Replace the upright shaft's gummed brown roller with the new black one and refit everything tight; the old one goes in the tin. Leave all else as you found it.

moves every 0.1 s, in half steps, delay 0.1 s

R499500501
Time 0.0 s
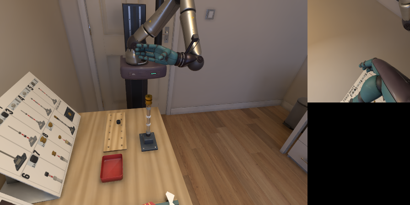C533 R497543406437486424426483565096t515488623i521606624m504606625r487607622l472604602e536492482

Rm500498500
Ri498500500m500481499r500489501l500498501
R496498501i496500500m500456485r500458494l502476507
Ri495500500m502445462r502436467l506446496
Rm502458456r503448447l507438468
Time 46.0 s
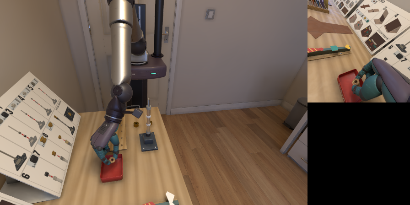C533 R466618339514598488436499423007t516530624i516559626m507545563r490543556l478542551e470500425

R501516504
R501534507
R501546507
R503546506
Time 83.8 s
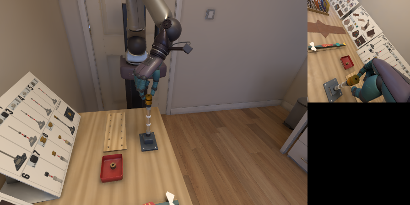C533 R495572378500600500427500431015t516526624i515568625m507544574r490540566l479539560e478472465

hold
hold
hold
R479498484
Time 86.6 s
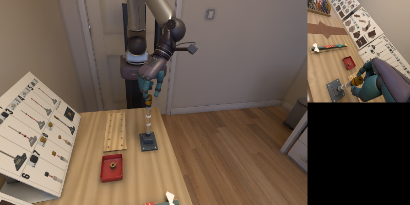C533 R499573377500600500427500431017t516527624i515573626m507544574r490540566l479539560e479473463

R438498481i500492499
R466500455i500497500
R511500456i499500500
R538500456i500501500
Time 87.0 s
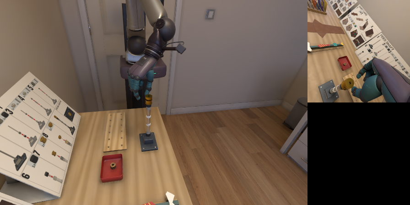C533 R493573374500600500427500432015t512526624i515567626m507544574r490540566l479539560e478473462

R542498452
R554498479t509503500
R560500520t512510500
R528500545t506509499
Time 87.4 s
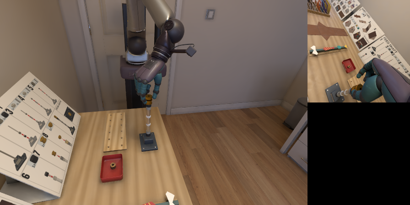C533 R501573370500600500427500431016t515525624i515567625m507544574r490540566l479539560e480476457

R484498548t501502500
R460496548t498499500
R457500554
R445500527i499495499
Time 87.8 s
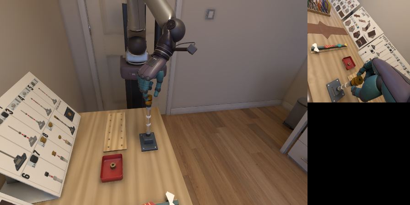C533 R499573377500600500427500431017t516527624i515574626m507544574r490540566l479539560e479473463

R438500481i499492499
R466500455
R510500455i500499500
R535498456i500501500
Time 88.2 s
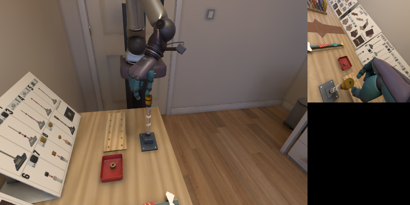C533 R494573373500600500427500431017t510524624i515566625m507544574r490540566l479539560e478473462

R540498452t503502500
R553498480t508505500
R567498519t512510500
R533498541t513513499
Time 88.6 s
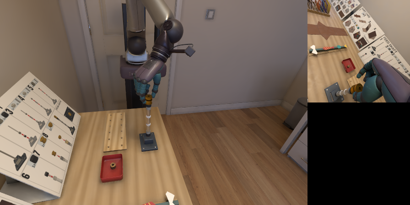C533 R503573371500600500427500431014t514527624i515567625m507544574r490540566l479539560e480476457

R487498545t503503500
R459496550t500499500
R456500555
R444500528t498498500i499494499
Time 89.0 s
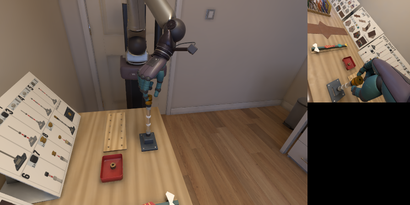C533 R499573377500600500427500431017t516527624i515574626m507544574r490540566l479539560e479473463

R438500481i500492499
R466500455
R510500455i500499500
R535500456i500501500
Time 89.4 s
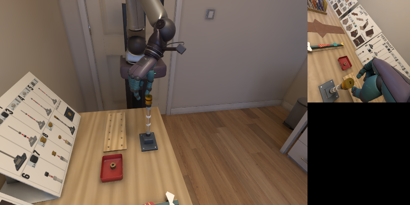C533 R493573374500600500427500432015t511525624i515566625m507544574r490540566l479539560e478474462

R540498452t504501500
R556498480t509502501
R566498520t512510500
R531500542t511512499
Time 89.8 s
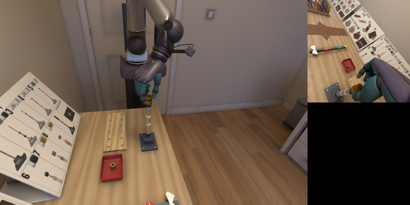C533 R501573370500600500427500431016t514524625i515567625m507544574r490540566l479539560e480476456

R486498541t503503500
R457496519t500499500
R457498504
Rt498499500
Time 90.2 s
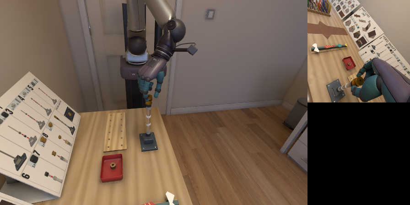C533 R499573374500600500427500431015t516527624i515569626m507544574r490540566l479539560e479474460

hold
hold
R497500500
hold
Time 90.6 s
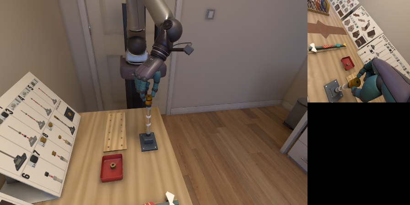C533 R498573374500600500427500431015t515526624i515568625m507544574r490540566l479539560e479474460

hold
R496500504488502490500t500496500i500504500
R494500505477506481500
R493500510467508474500i500503500
R493500510463508472500
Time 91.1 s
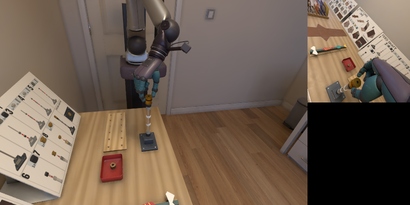C533 R497573374508599490426499433020t515523624i515571625m507544574r490540566l479539560e478473464

R493500510461508471500
R494502508460508469500
R494502508460508469500
R494502511463508469500
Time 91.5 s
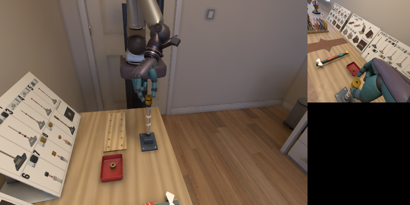C533 R497573374523592468422497437020t515523624i515571625m507544574r490540566l479539560e478471471

R493504510463508469500
R494504511463508469500
R495506510461508468500
R495506510461508468500
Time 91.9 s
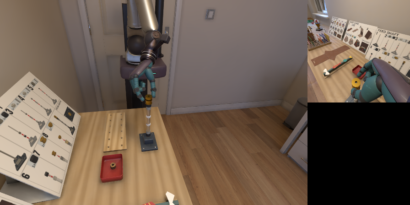C533 R497573374535579449419497441020t515523624i515571625m507544574r490540566l479539560e478470474

R496506507461508468500
R500504506463508469500
R501502504472504477500
hold
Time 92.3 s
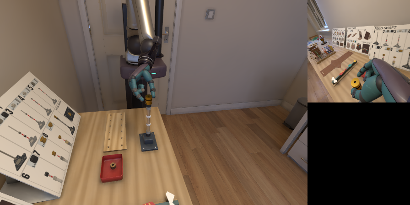C533 R497574375544560433417500445020t515523624i515571625m507544574r490540566l479539560e477471469

hold
R499498501
hold
hold
R499498501500502500500t500506500i500495500
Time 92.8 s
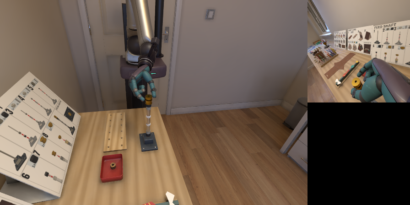C533 R497574375545558432417500445020t515523624i515571625m507544574r490540566l479539560e477472468

hold
Ri500495500
Rt500502500i500495500
Rt500499500i500495500
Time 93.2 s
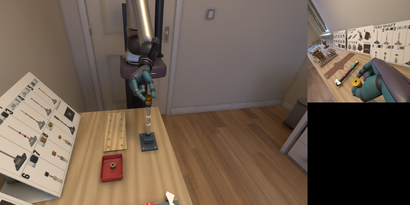C533 R497574375545558431416500445013t515527625i515565626m507544574r490540566l479539560e477471468

Ri500495500
Rt500502500i500498500
Rt502518495i503484494m500500499r500500498l500500498
R500500503500504500500t504533487i506470485m500500497r500500497
R500500503500508500500t505542479i508461477l501500497
